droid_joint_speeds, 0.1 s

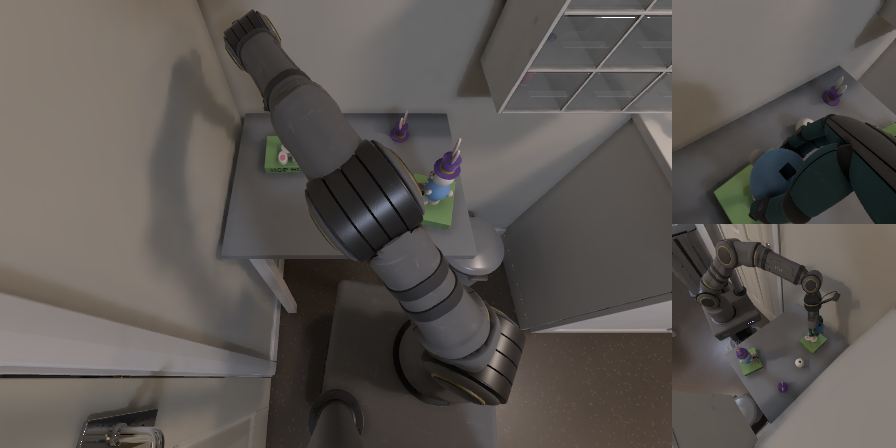R joints -68 39 -36 70 2 62 109, 488 359 160, 14 48 -87, 49 -79 -36, 47, tips 13 8 105, 17 67 105, 3 68 105. Torso joints 524. Base. Camera 1 169 635, 44 7 -90, 15 -99 0

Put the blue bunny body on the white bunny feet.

[-0.02, 0.12, 0.04, 0.27, 0.02, -0.36, 0.08, 0.60, 0.000, 0.000, 0.000, 0.000, 0.000, 0.000, 0.000, 0.000, 0.000, 0.000, 0.000, 0.000, 0.00]
